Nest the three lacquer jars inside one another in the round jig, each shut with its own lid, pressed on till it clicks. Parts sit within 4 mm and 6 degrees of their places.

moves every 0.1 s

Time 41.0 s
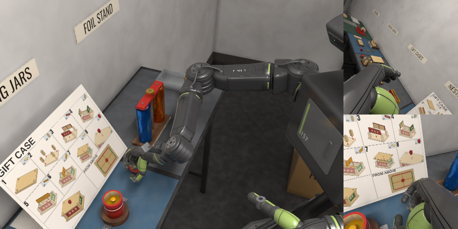C540 R464715429449582473452499588013t518527606i517567608m507544574r490542563l479539559e522664489 L525627332425527560563504577096t515512623i521394624m504394625r487393622l472396602e614674291

R521514545500506500500
R521513543500505499500r500499501
R519513540500505499500
R517512535500505499500r500499501
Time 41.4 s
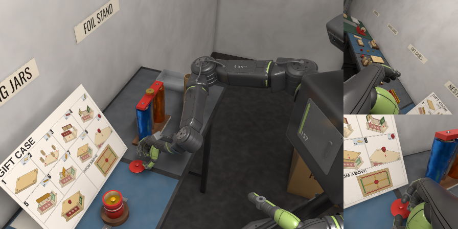C540 R472721447447582477459500591014t518527607i517567608m507544574r490541565l479539560e527668504 L525627332425527560563504577096t515512623i521394624m504394625r487393622l472396602e614675291

R514510528500505499500
R510508521500505499500r500499501
R507506514
R504504509500502500500
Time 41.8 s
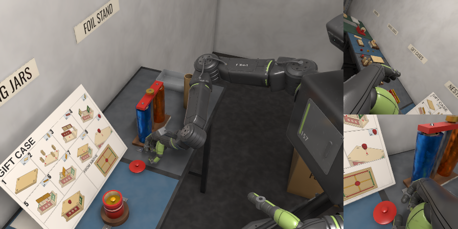C540 R476724455447582480464500593014t518527607i517567608m507544574r490540566l479539560e531669511 L525627332425527560563504577096t515512623i521394624m504394625r487393622l472396602e614675291

R502502504
hold
hold
hold
hold
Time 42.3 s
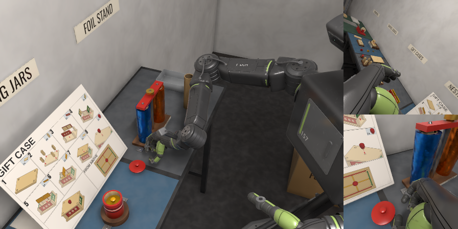C540 R477725455447582480465500594014t518527607i517567608m507544574r490540566l479539560e531670511 L525627332425527560563504577096t515512623i521394624m504394625r487393622l472396602e614675291

R490503498
R479508494
R476514492
R480517494t500505500i501495500
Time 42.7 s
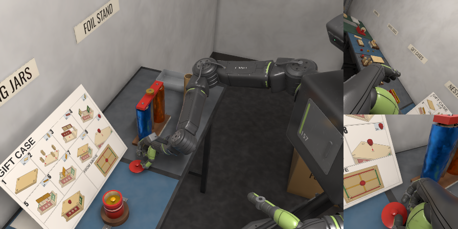C540 R469728453447582480465500594014t518527607i517567608m507544574r490540566l479539560e529671507 L525627332425528560563504577096t515512623i521394624m504394625r487393622l472396602e614675291

R488516497
R495512499i501495500
Ri500495500
R501501500t500501500i500495500
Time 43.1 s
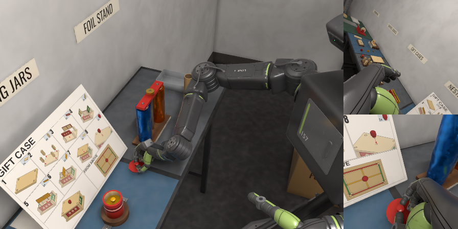C540 R466734452447582480465500594005t518532607i518561608m507544574r490540566l479539560e529674504 L525627332425527560563504577096t515512623i521394624m504394625r487393622l472396602e614675291

Rt500501500i500495500
Rt500501500i500499500
R501499500500499500500t500501499i500498499
R500492495500496500500t500503497i501496497m500500497r500500497l500500498
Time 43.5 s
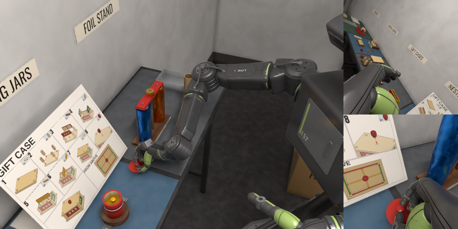C540 R466734452447582480464500593004t518532607i518559608m507544574r490540566l479539560e529674504 L525627332425527560563504577096t515512623i521394624m504394625r487393622l472396602e614675291

R499484489500494500500t500503498l501500497
R498478479500493500500t500502499i500496498m500500497
R498476470500492500500i500497499m500500497r500500497l501500498
R497474464500494500500m500500497l500500498
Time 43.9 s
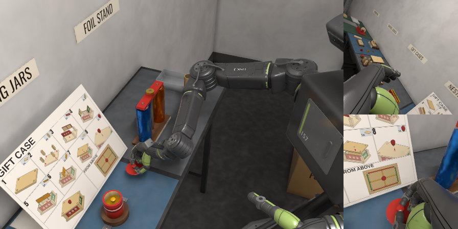C540 R465725441450582474454500589003t518533606i518559608m507544570r490540562l479539556e526670501 L525627332425527560563504577096t515512623i521394624m504394625r487393622l472396602e614675291

R496471462500497500500r500501498
R495469460500498500500l500501498
R495470461
R495475463500498500500
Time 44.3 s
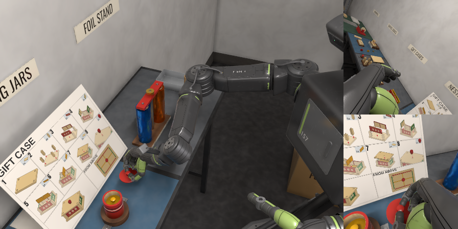C540 R462712423451583473452500588003t518533606i518559608m507544568r490541561l479540554e522665487 L525627332425527560563504577096t515512623i521394624m504394625r487393622l472396602e614675291

R494481466
R495490472500496500500
R496495478500494501500
R497498486499493501500
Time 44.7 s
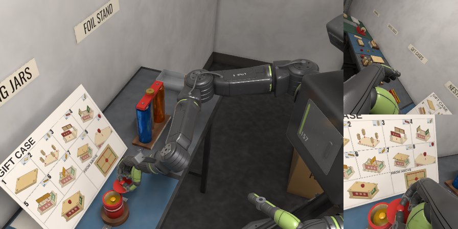C540 R460709411452583470446500584003t518533606i518559608m507544568r490541561l479540554e520663477 L525627331425527560563504577096t515512623i521394624m504394625r487393622l472396602e614674291

R498500492499494500500
R500500497500496500500
hold
hold
hold
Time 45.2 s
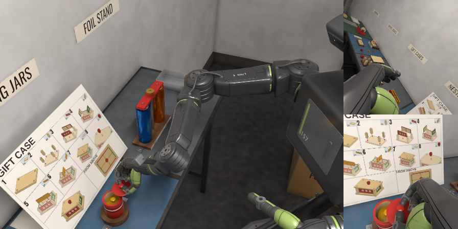C540 R459709409454583467442500581003t518533606i518559608m507544568r490541561l479540554e520663476 L525627332425527560563504577096t515512623i521394624m504394625r487393622l472396602e614674291

R490501494
R481503488
R483505488
R490505493t500502499i501496498m500500499r500501499
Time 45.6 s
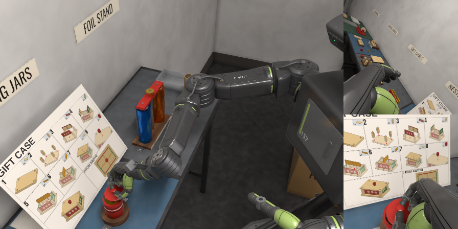C540 R453711405454583467442500581003t518533606i518559608m507544568r490541561l479540554e520663470 L525627331425527560563504577096t515512623i521394624m504394625r487393622l472396602e614674291

R496505498t500501499
R499505500
R501507501i500497499
R502510502
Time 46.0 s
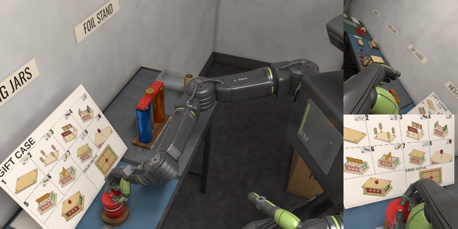C540 R452714404454583467442500581003t518533606i518559608m507544567r490541560l479541554e521665468 L525627332425527560563504577096t515512623i521394624m504394625r487393622l472396602e614674291

R502513502
R502517502i501496499
R502518502t500502499
Rt499503499i500495499m500500499r500501499l500500499
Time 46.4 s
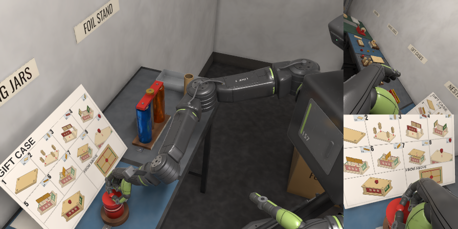C540 R452714404452581467442499581003t519533605i519558607m507544567r490541560l479541554e521666468 L525627332425527560563504577096t515512623i521394624m504394625r487393622l472396602e614674291

Ri500495499m500501498r500501498l500501498
Ri500494499m500500497r500501497
R502515502t499504499m500500497l500501498
R501511502m500501498
R501506501t499503499i500496499m500501499
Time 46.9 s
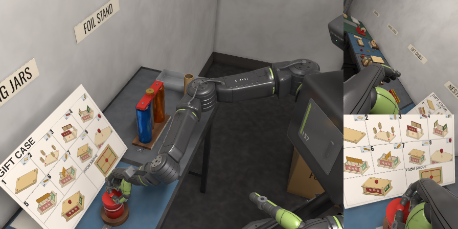C540 R452714404453582467442499581003t519534605i519558606m507544564r490543557l478542551e521666468 L525627332425527560563504577096t515512623i521394624m504394625r487393622l472396602e614674291

R500501501t500501500i500499500m500500501
R500497501t500499500i500501500r500500501l500500501
R500495501t500496500i500503500
R501495501t500499499i500500499
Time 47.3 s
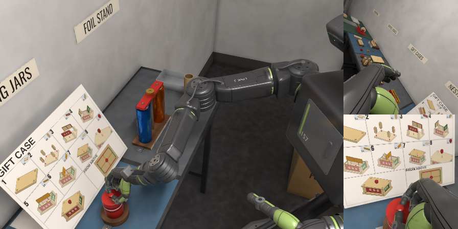C540 R452714404454583467442500581005t519532606i518560607m507544564r490542557l478542552e521665468 L524628332425527560563504577096t515512623i521394624m504394625r487393622l472396602e614674291

R501495501t500498500i500501499
R501495502t500495500i500506500m500500501r500500501l500499501
R502488502t499493501i499508501m500499505r500498503l501498503
R504479504m500500506r500498504l500499503
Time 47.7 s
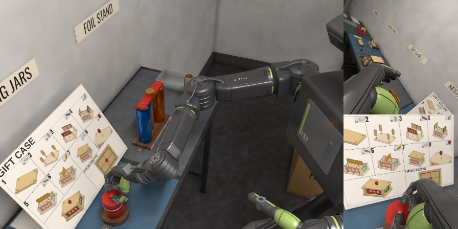C540 R452712404454583467442500581010t519528605i518563606m507544565r490542558l478541553e521663469 L525627332425527560563504577096t515512623i521394624m504394625r487393622l472396602e614674291

R509471507t497486504i497515504m500500506r500499502l501499505
R515466511t496485509i497517510m499500505r500500502l501499504
R522464516r500500502
R526465519i499507505
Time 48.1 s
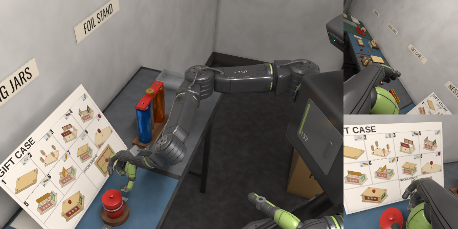C540 R458697409454582467442500581036t515512614i515583616m506544573r490541562l479539558e520656476 L525627332425527560563504577096t515512623i521394624m504394625r487393622l472396602e614674291

R525470519t498497502m500500501r500500502l500500501
R521477516t499499501r500500502l500500501
R515485512t501499501
R510491508t501500500r500500502
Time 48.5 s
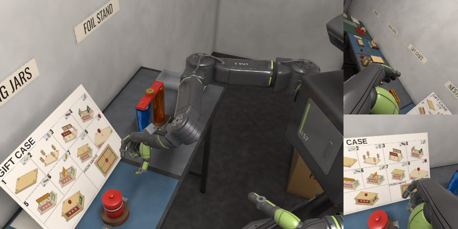C540 R467688415454582467442500581040t514509616i515584617m506543574r490541564l479539559e520651484 L525627332425527560563504577096t515512623i521394624m504394625r487393622l472396602e614674291

R506495505
hold
hold
hold
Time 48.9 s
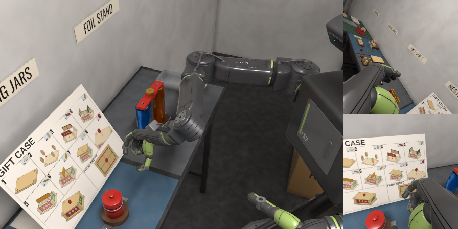C540 R468686416454583467442500581040t515509615i515584617m506544574r490541566l479539559e521651485 L525627332425527560563504577096t515512623i521394624m504394625r487393622l472396602e614675291

hold
hold
hold
hold
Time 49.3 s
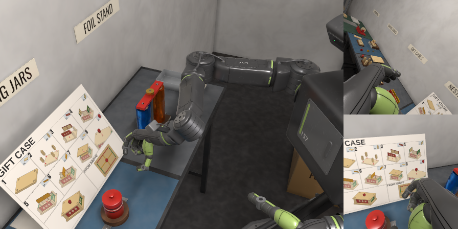C540 R468686416454583467442500581040t515509615i515584617m506544574r490541566l479539559e521651485 L525627332425527560563504577096t515512623i521394624m504394625r487393622l472396602e614674291

hold
hold
hold
hold
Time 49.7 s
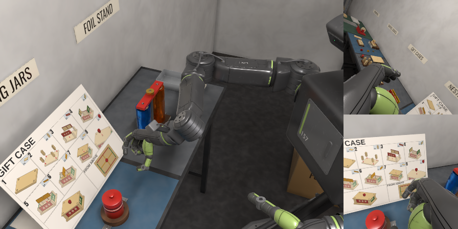C540 R468686416454583467442500581040t515509615i515584617m506544574r490541566l479539559e521651485 L525627332425527560563504577096t515512623i521394624m504394625r487393622l472396602e614674291

done
